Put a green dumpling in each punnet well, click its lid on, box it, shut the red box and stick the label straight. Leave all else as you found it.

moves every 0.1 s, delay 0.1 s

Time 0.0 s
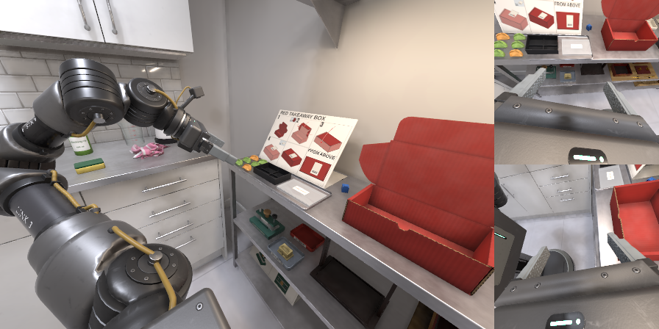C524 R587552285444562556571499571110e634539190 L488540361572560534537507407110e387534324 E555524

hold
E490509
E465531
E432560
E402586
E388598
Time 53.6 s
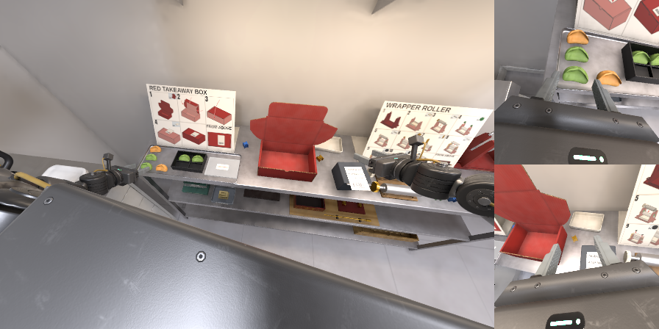C557 R608627344483558580598500521063e653581234 L376674359517564574598499478062e353569288 E517557

L503512513
L502510512
L502507508
hold
hold
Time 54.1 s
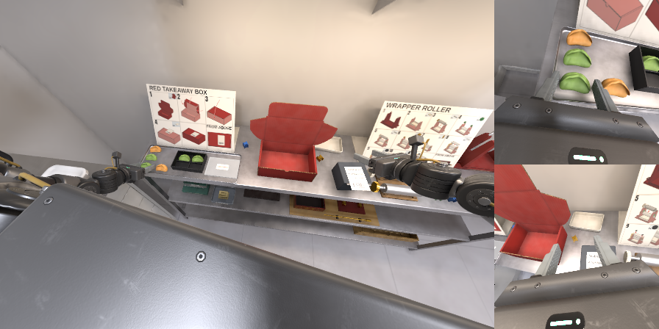C557 R608627344483558580598500521063e653581234 L377679365516564575598499480062e356576290 E517557

L500499499500500500497
L500500499500500500496
L500500500
L500500500500500500497
hold
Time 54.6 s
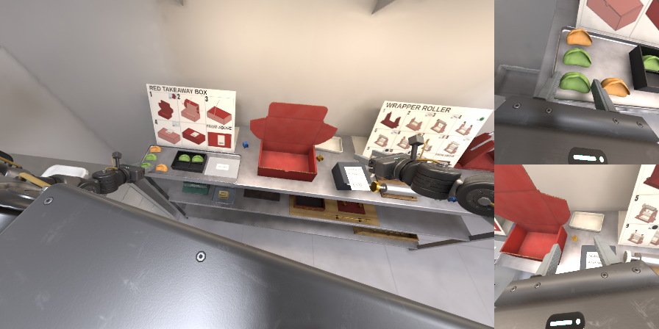C557 R608627344483558580598500521063e653581235 L377679364516565575598499480057e356576290 E517557

hold
L500500500500500500497
hold
hold
L500500500500500500497
hold
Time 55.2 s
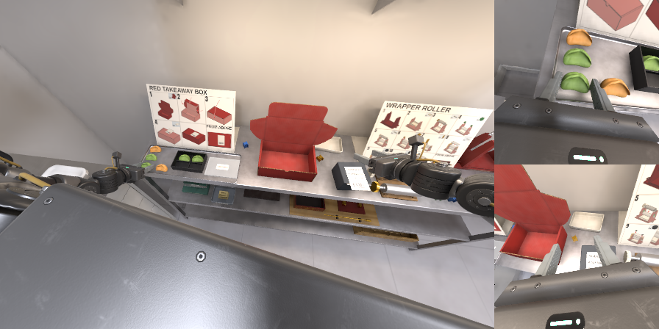C557 R608627344483558580598500521063e653581235 L377679365516564575598499480052e356576290 E517557

hold
L500500500500500500497
hold
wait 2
L500495500500500500497
L500490500500500500496
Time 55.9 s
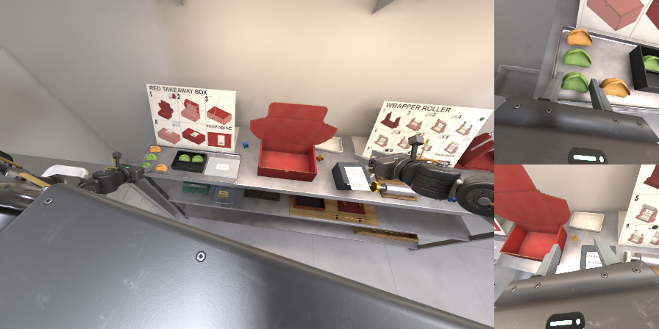C557 R608627344483558580598500521063e653581235 L377679365516565575598499480049e356576290 E517557

L500479500501500500508
L503471500500500500500
L516471500498499500508
L531476501496498501500
L544486502494498501500
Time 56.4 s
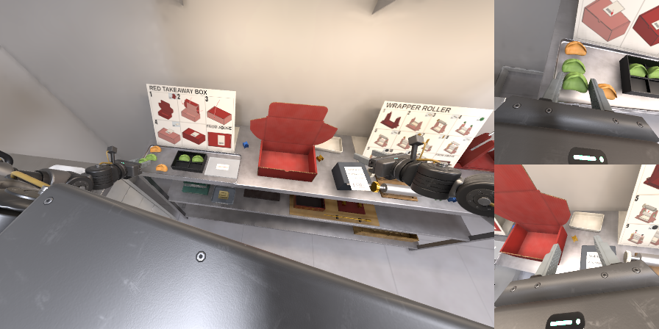C557 R608627344483557580598500521063e653581235 L379669365515565574598500481047e353567289 E517557

L550494503493498501500
L553498502492498501500e508510514
L554498502492498501500
L553498502492498501500
L550501501493498501500
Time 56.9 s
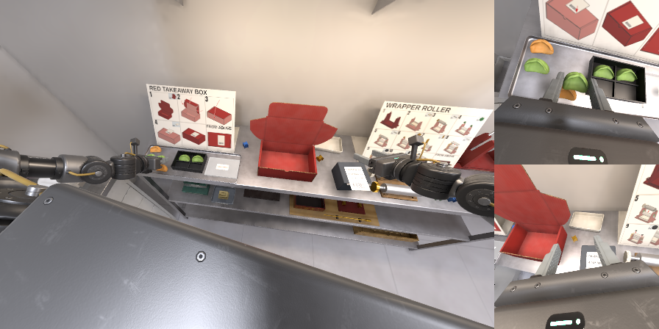C557 R608627344483558580598500521063e653581234 L403665366511573567599499485046e356569294 E517557

L538504502495498501500
L524509501497499501500
L510508501498500500500
hold
hold
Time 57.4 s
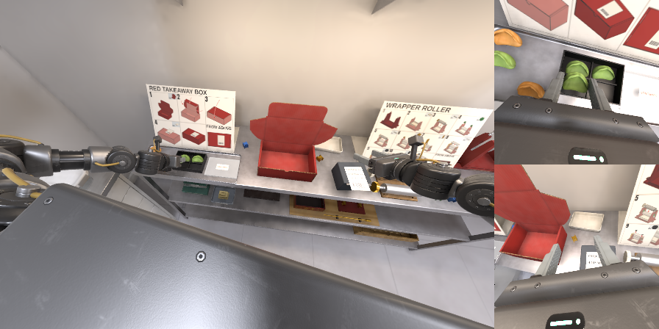C557 R607627344483558580598500521063e653581234 L420668366508579561599500487046e361578301 E517557

L500500499
hold
hold
hold
hold
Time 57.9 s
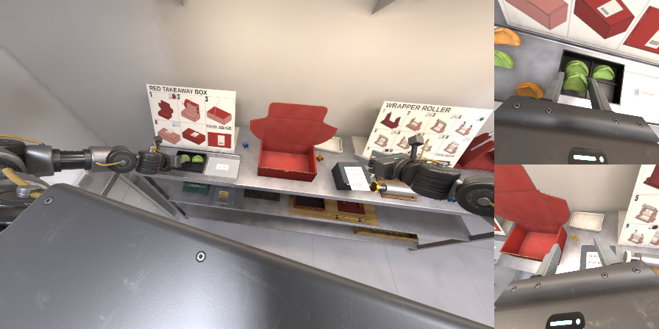C557 R607627344483558580598500521063e653581234 L420668366509579561599499487046e361578301 E517557

L500506499
L501513499
L501516499
L501515500
L500513500500501500500
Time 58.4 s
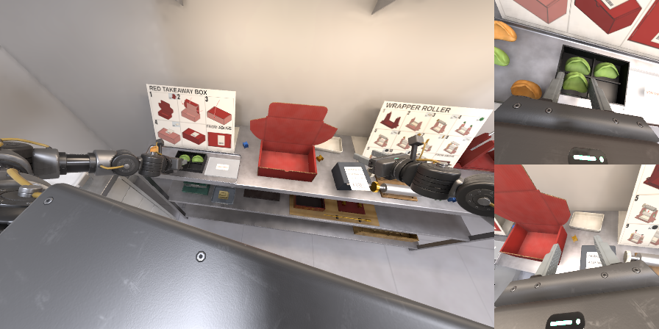C557 R608627344483558580598500521063e653581234 L420673366509579561599499487046e363580302 E517557

L500512500500501500510
L500507500
hold
hold
hold
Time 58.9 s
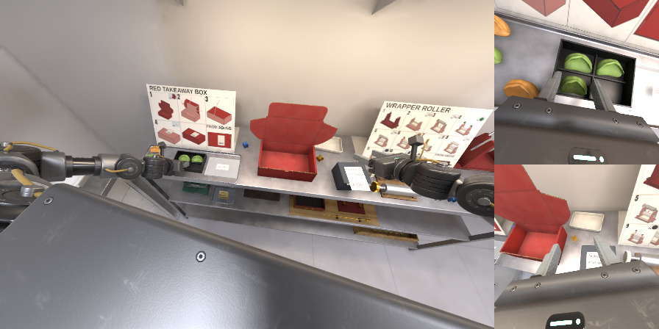C557 R608627344483558580598500521063e653581234 L420677366509579561599499486056e364583302 E517557

hold
L500490500
L500479500
L500470500
L497469500
L486476500502500500500
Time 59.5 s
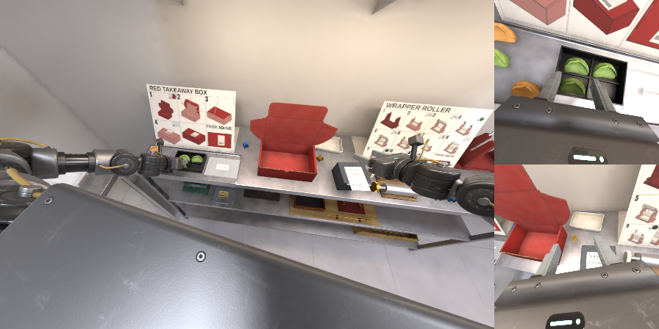C557 R608627344483558580598500521063e653581234 L420670366509579561599499486056e362579301 E517557

L472485501504500500500
L458496500506501499500
L449501501507501499500
L445504501508501499500
L445504501508501499500
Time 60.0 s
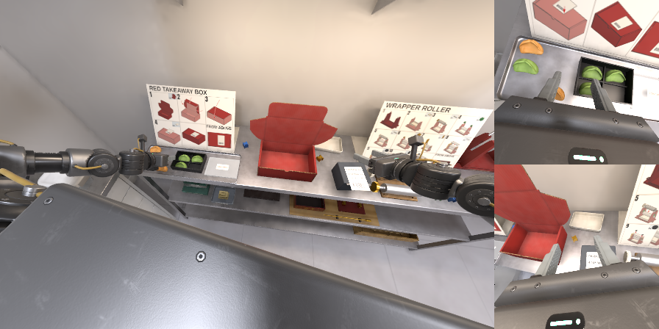C557 R608627344483557580598500521063e653581235 L405663366510574566599500485056e356569295 E517557

L446504500508501499500
L449505500507501499500
L461509500506501499500
L476512500504500499506
L490509500
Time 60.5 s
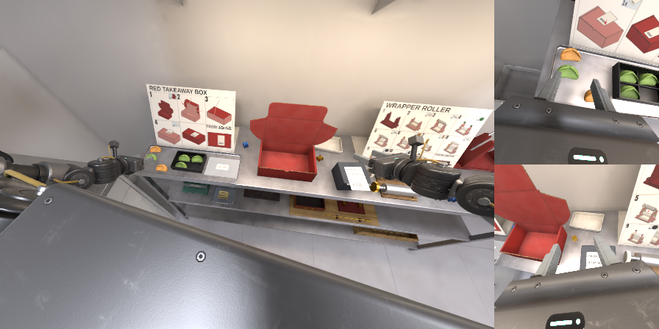C557 R608627344483558580598500521063e653581235 L380666367513565574599500483056e353565290 E517557

hold
hold
hold
hold
L500501500
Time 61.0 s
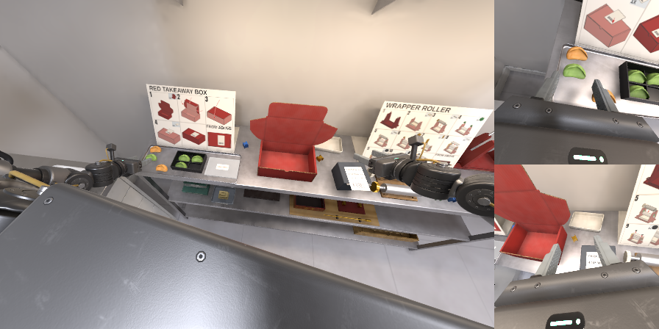C557 R607627344483558580598500521063e653581235 L377668367513564576599500484062e353567290 E517557

hold
hold
hold
L501506506500498500500
L502512512500496500500
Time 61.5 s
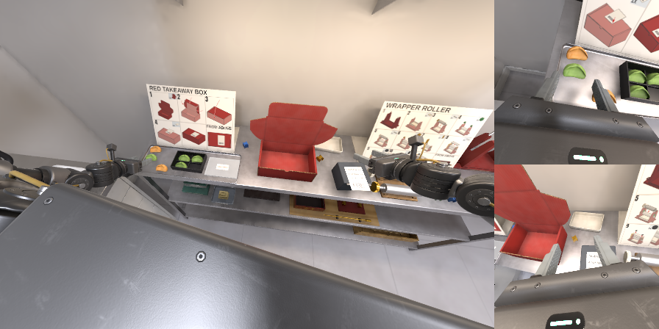C557 R608627344483558580598500521063e653581235 L377669367513564576599500484062e353568290 E517557

L502516516500496500500
L502515516500496500500e509517511
L502514514
L502511513
L501510511
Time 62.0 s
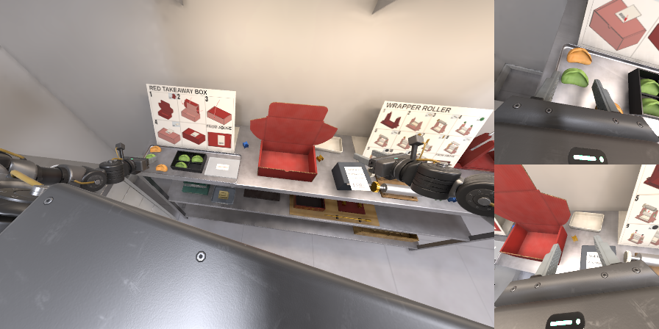C557 R608627344483558580598500521063e653581234 L378676374509564576599499489062e357575293 E517557

L501508511
L501506507
hold
hold
L500499499500500500497
hold
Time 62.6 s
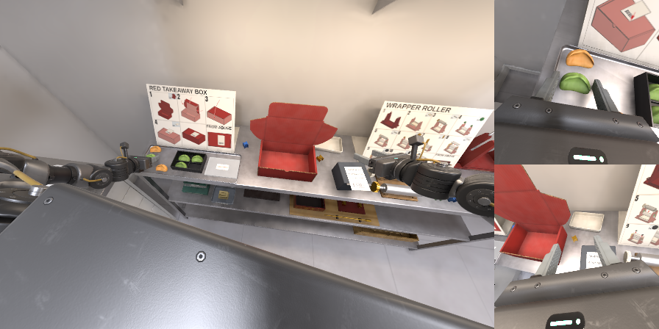C557 R608627344483558580598500521063e653581234 L379679378509564576599499489062e359580296 E517557

hold
L500501500500500500497
hold
L500500500500500500497
hold
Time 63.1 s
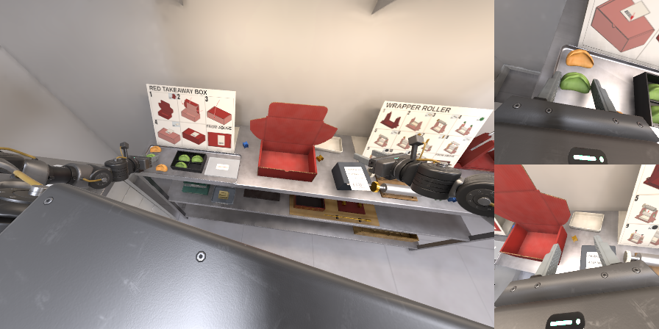C557 R608627344483558580598500521063e653581235 L379679378508564576599499490056e359580296 E517557

hold
L500500500500500500497
hold
hold
L500500500500500500497
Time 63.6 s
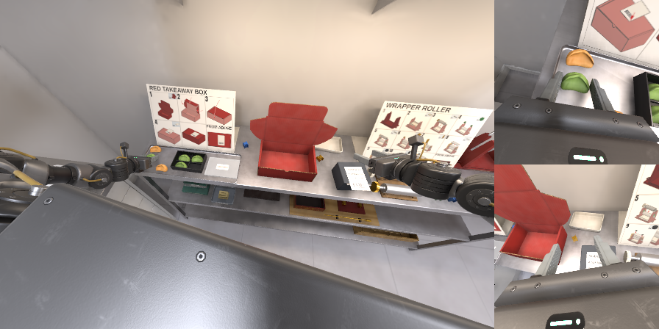C557 R608627344483558580598500521063e653581235 L379679378508564576599499489052e359580296 E517557

hold
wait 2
L500500500500500500497
L500500500500500500496
L500500500500500500508
L500500500500500500508
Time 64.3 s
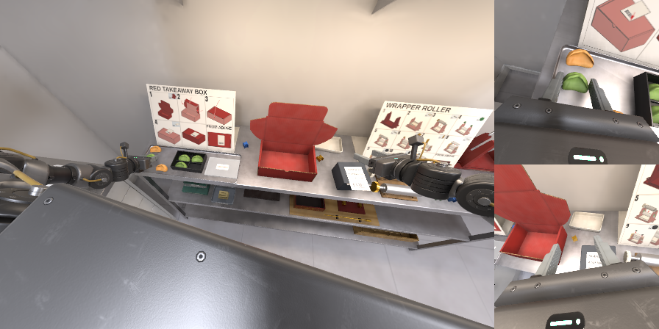C557 R608627344483558580598500521063e653581235 L379679378508564576599499489048e359580296 E517557

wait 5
L500495500
L500489499
L500477500
L504469498
L520471495498500501500
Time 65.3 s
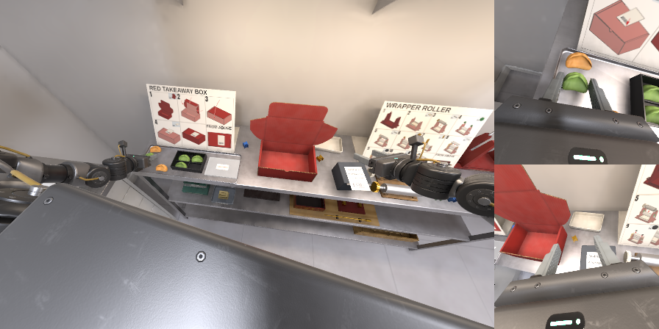C557 R608627344483558580598500521063e653581234 L379675378508564576599499490047e358576295 E517557

L538479491496501501500
L551489489495501501500
L555495488494501500500
L557498487494501500500
L557499486494501500500
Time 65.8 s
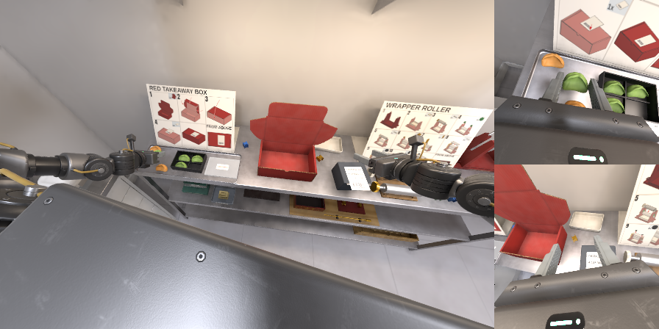C557 R608627344483558580598500521063e653581235 L397665373508569572599500489047e356571295 E517557

L557499486494501501500
L556499486494502501500
L556499487494502501500
L553500488495501500500e521519522
L541505490496500500500
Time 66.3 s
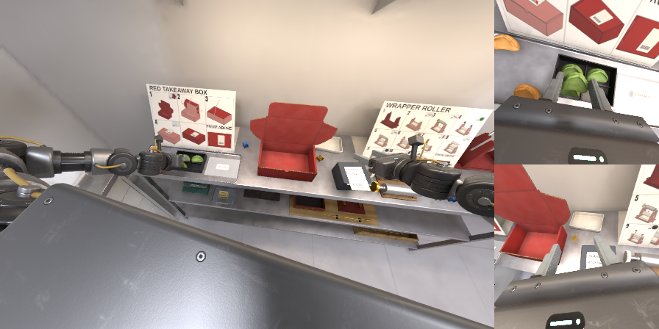C557 R608627344483558580598500521063e653581235 L425665367509576564599500487047e363579302 E517557

L526509493497500500500
L512508496
hold
hold
hold
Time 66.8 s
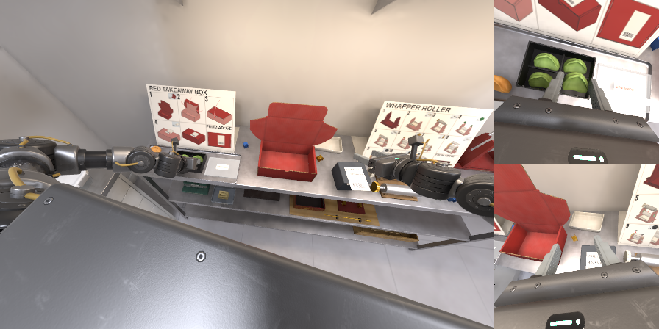C557 R608627344483558580598500521063e653581234 L437668364509579561599499486047e369585308 E517557

L500500500
hold
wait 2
L499507500
L498514500500501500500
L498517499
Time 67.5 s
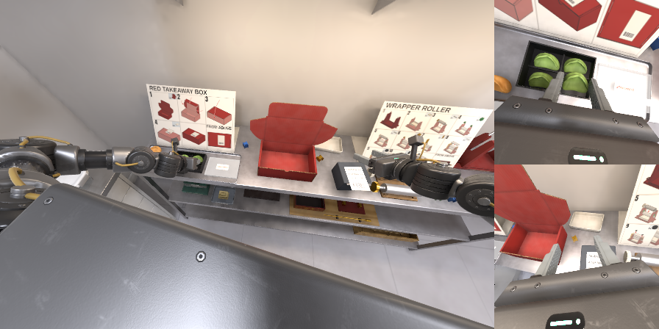C557 R608627344483558580598500521063e653581235 L437668364509579561599499487047e369586308 E517557

L499514500
L500513500
L500511500500500500510
L500507500500500500509
hold
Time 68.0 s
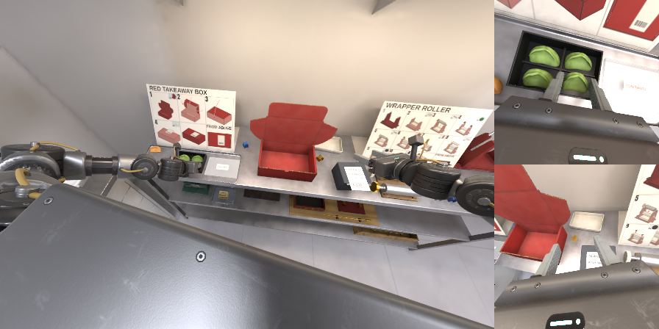C557 R608627344483558580598500521063e653581234 L436676364509579561599499486051e371590307 E517557

hold
hold
hold
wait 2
L500489499
L500478499500500501500
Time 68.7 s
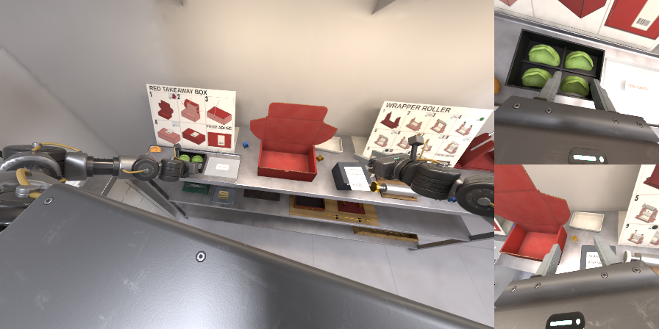C557 R608627344483558580598500521063e653581234 L436676364509579561599499486056e371590307 E517557

L500469500
L501468500500501501500
L504476500500506500500
L508485501501512499500
L511494502501517499500
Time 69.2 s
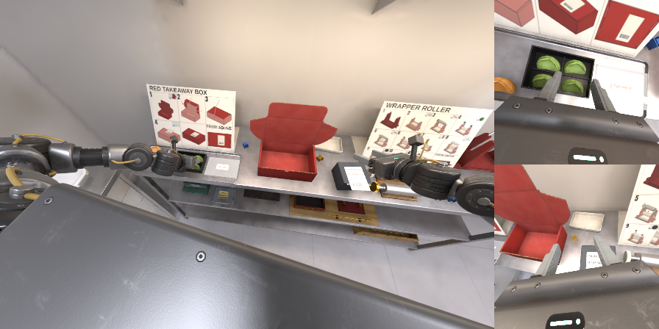C557 R608627344483557580598500521063e653581235 L437664364510579561598500483056e368583308 E517557

L511498502502519499500
L512499502502520499500
L512500500501521499500
L512499501501520499500
L511499501502520499500
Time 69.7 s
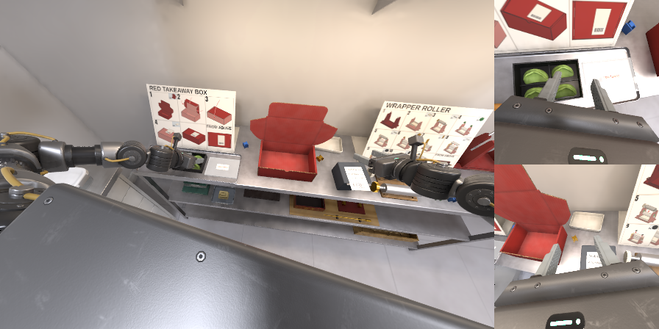C557 R608627344483558580598500521063e653581235 L443662364531577556588500452056e365580306 E517557

L512500500502520499500
L511501500501520499540
L512501499501520498540
L512501500501520498540
L511503499501520499540
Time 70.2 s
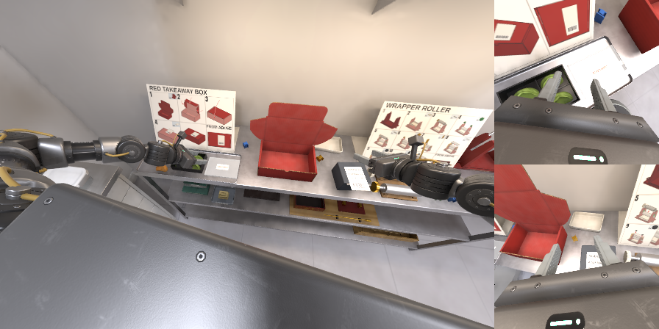C557 R608627344483558580598500521063e653581235 L449662364549575544567500426057e366579307 E517557

L511503500500519499538
L511504499500519499500
L511505499500520498500
L510505499500520499500
L511505499500520499500
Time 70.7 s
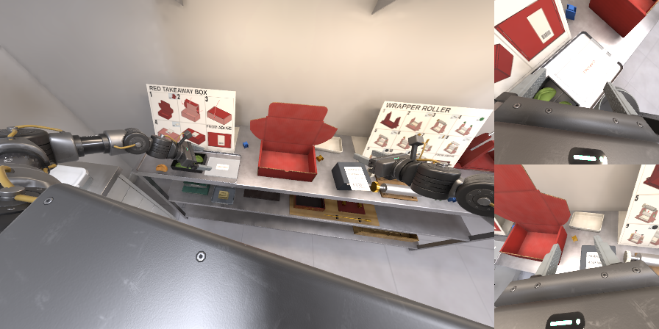C557 R608627344483558580598500521063e653581235 L454664364563573525538500407110e369581311 E517557

L511506499500520499500e516502517
L510507498500520499500e518502519
L509506499501519499500e519502519
L509505498500519499500
L507504498500515499500
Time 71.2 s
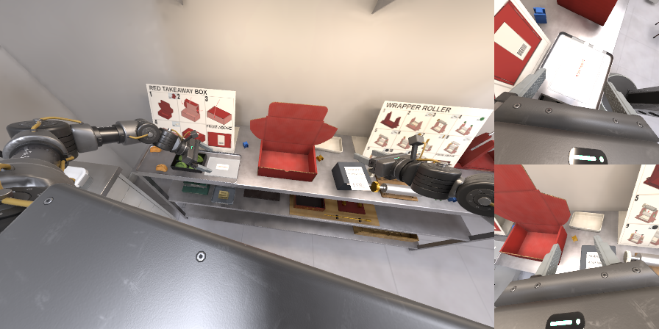C557 R607627344483558580598500521063e653581234 L459667363569572503504500400110e377582320 E517557

L505503499500511499500
L503502499500506499500
hold
L500500500
hold
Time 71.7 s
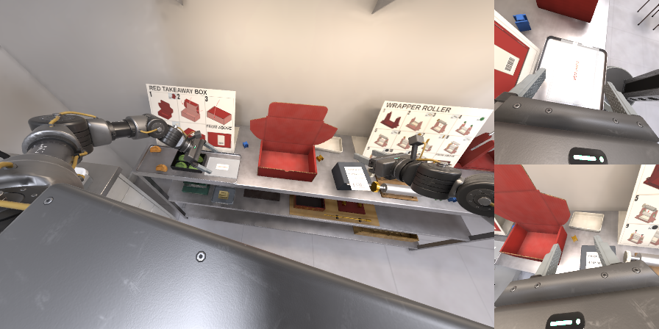C557 R608627344483558580598500521063e653581235 L462668363570571491487500401110e383583325 E517557

hold
L508504499
L516508498
L523511496
L523512497
L519512497
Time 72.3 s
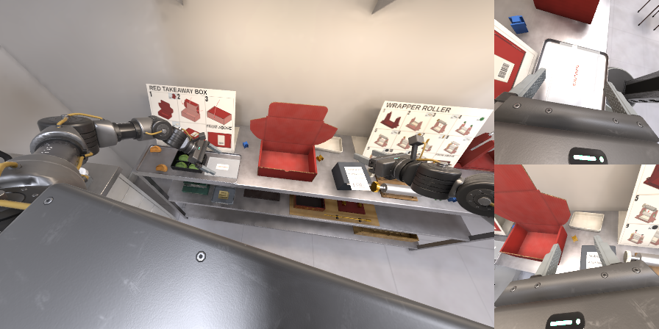C557 R608627344483558580598500521063e653581235 L467671362570571491487500401110e387585326 E517557

L511510498
L504510499
L501510500
L500510500
L500509500
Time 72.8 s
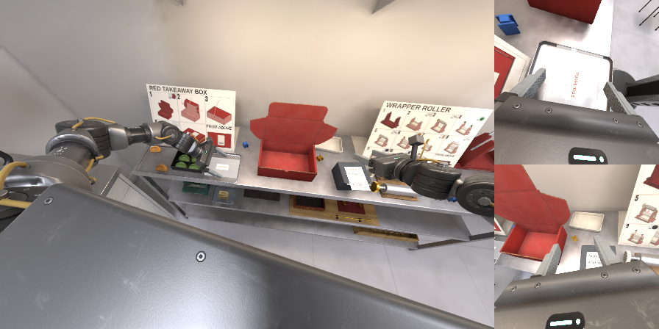C557 R608627344483558580598500521063e653581235 L472676362570571491487500401110e391589327 E517557

L500506500
hold
hold
L500500499500500501493
hold
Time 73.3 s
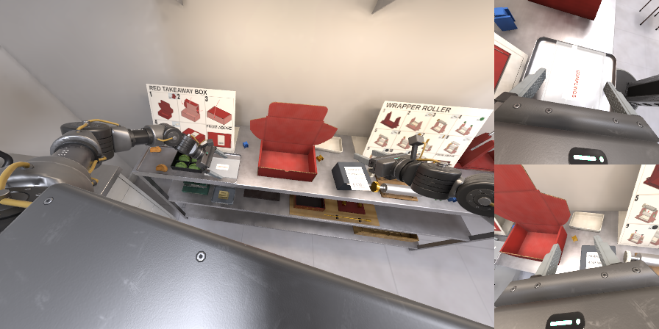C557 R608627344483558580598500521063e653581235 L472679362570571491488500401110e392591327 E517557

L500500500500500500500
hold
L500500500500500500493
hold
hold
hold
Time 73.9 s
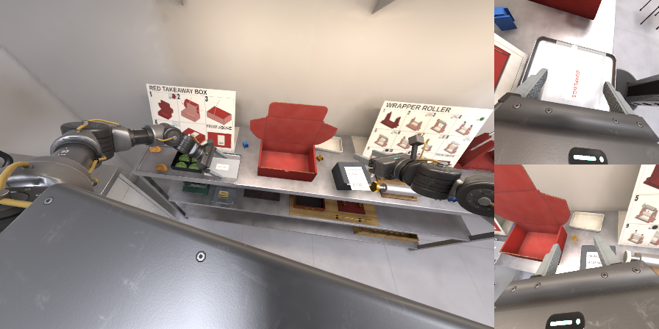C557 R608627344483558580598500521063e653581235 L472679362570571491487500401104e392591327 E517557

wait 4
L500489500
L499477500
L492467502
L482467502
L466477506
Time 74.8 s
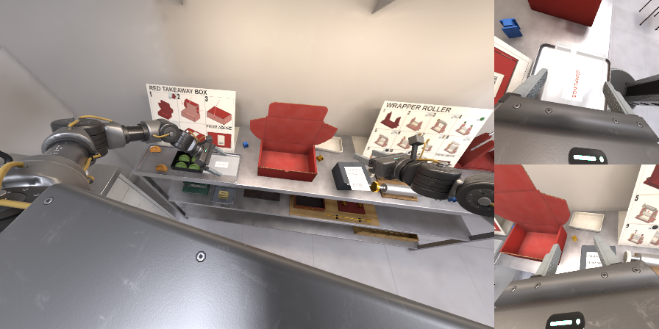C557 R608627344483558580598500521063e653581234 L471672362570571491488500401104e389587327 E517557

L453491508500501499500
L445499510
L444500509500501500500
L445500509
L449500509
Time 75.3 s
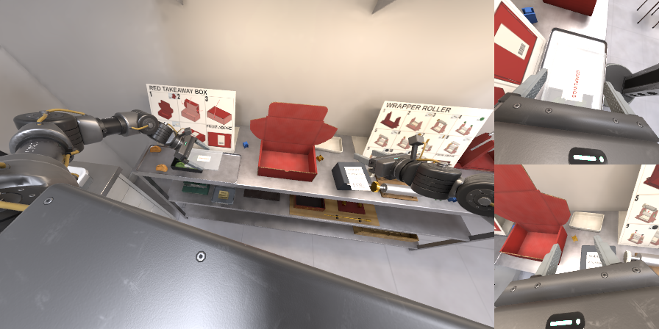C557 R608627344483558580598500521063e653581234 L449666365570571491487500401104e379579323 E517557

L459502507
L471504505499501500500
L485503503
L495501502
hold
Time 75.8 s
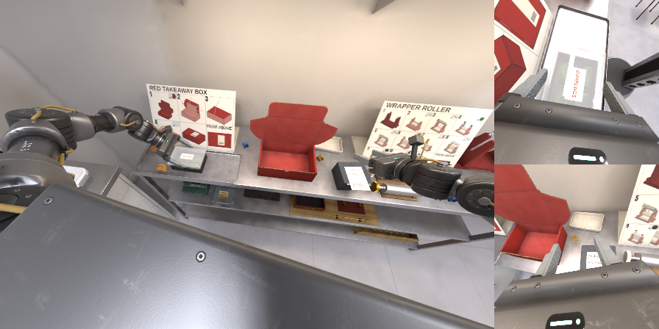C557 R608627344483558580598500521063e653581235 L431667369570570490486500401104e379577323 E517557

hold
hold
hold
hold
L500502499503500501500
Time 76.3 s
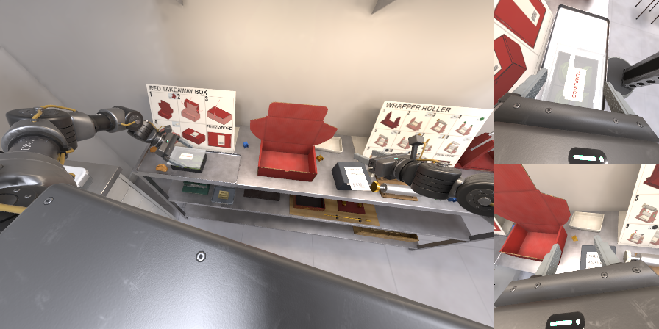C557 R608627344483558580598500521063e653581235 L431667369570571489486500401104e379577323 E517557

L501504498505500502500
L502506497506500503500
L503506498505500503500
L501507498504500502500
L500507499
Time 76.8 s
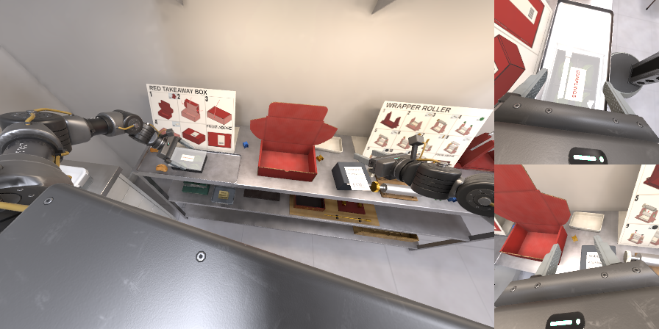C557 R608627344483557580598500521063e653581235 L431669368567574495485506401104e376577321 E517557

hold
hold
L499500502
L497500504
hold
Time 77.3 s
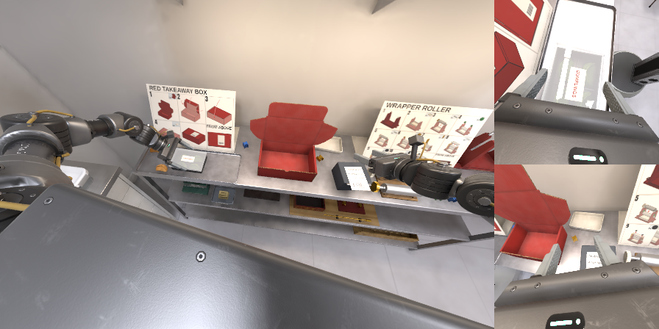C557 R608627344483558580598500521063e653581235 L431671368567574496485508401104e376578320 E517557

hold
L500502500498500499500
L500504500496499498500
L500505500494499497500
L500505501494500497500
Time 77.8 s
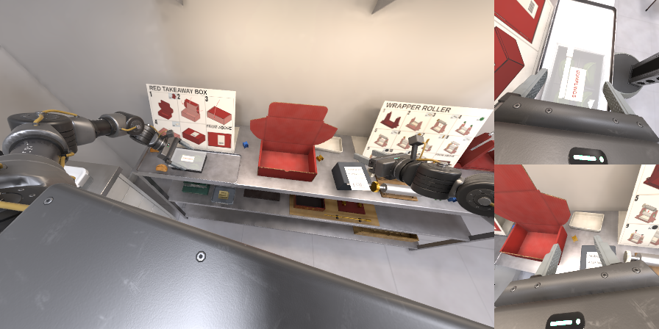C557 R608627344483558580598500521063e653581235 L431672369568573493486504401104e378579322 E517557

L500506501
L501507500
L500508499
L500510499e503502502
L500510500
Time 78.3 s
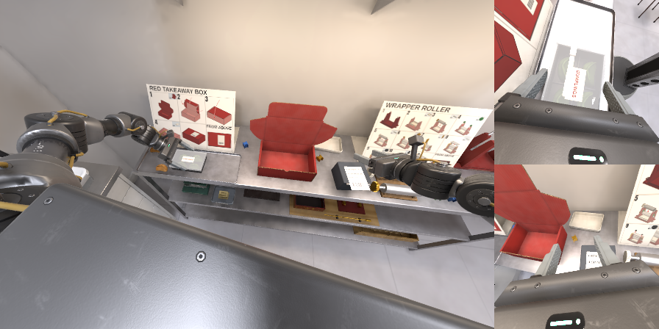C557 R607627345483557580598500521063e652581235 L430673370570571490486500401104e382581325 E517557

hold
L500510500500500501500
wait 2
L500504500
L500499500
L500493500
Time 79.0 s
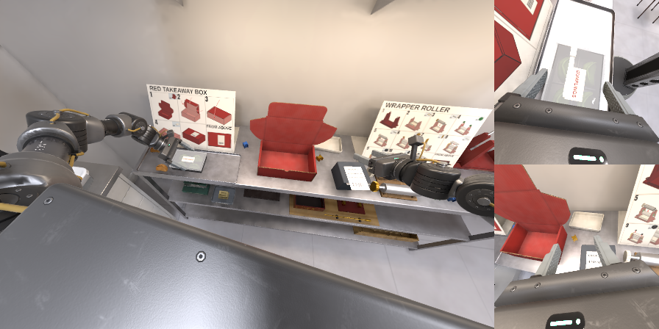C557 R607627345483557580598500521063e652581235 L430673370570571490486500401104e382580326 E517557

L500485499
L501472499
L502461498
L506452499
L513451499
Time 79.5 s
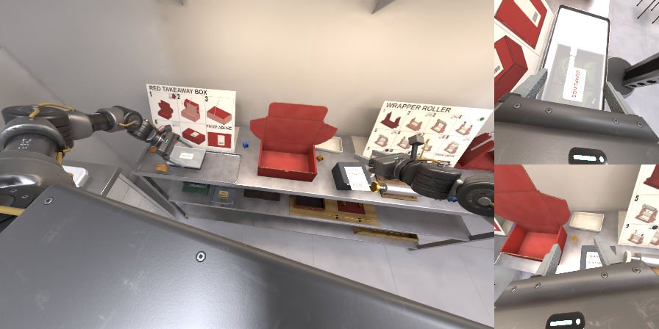C557 R608627344483557580598500521063e653581235 L431664369569571490486500401104e377574323 E517557

L529464500
L545479499
L555491499
L557497500
L557500499
